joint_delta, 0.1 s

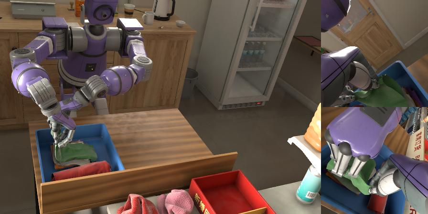R joints 125 34 -84 47 108 -87 -78, 643 -255 133, 9 -24 -97, 1 97 -24, 0, tips 15 40 125, 19 53 126, 4 49 126, -13 47 122. L joints 119 -5 -85 58 108 -46 -39, 553 -252 133, 11 -24 -96, 1 97 -24, 0, tips 12 -37 125, 17 -50 125, 4 -52 126, -12 -47 122. Torso joints 339. Base. Camera 1634 -404 927, -75 41 -52, 39 91 16

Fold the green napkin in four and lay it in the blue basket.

R497504500506499504500500t502524490i500485495m501492496r500501499 L500497493496507506495500t505474490i502514494m501508496r500500500 B500500500
